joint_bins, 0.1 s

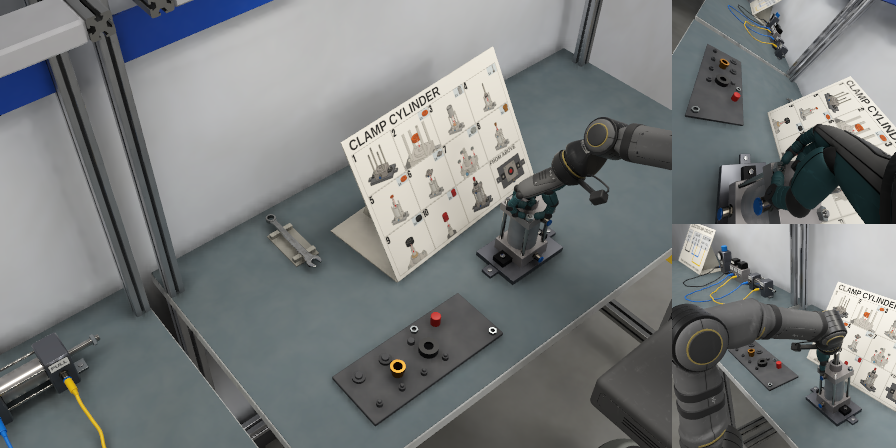R joints 27 -6 30 119 40 44 -64, 433 108 137, 0 0 -100, 71 70 0, 7, tips 15 25 90, 15 52 92, 6 37 64. Torso joints 511. Base. Camera -191 990 1220, 56 -40 -72, -61 -79 -3

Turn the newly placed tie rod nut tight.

128 128 128 128 128 128 128 30 125 129 128 131 128 128 128 128 128 128 128 128 128
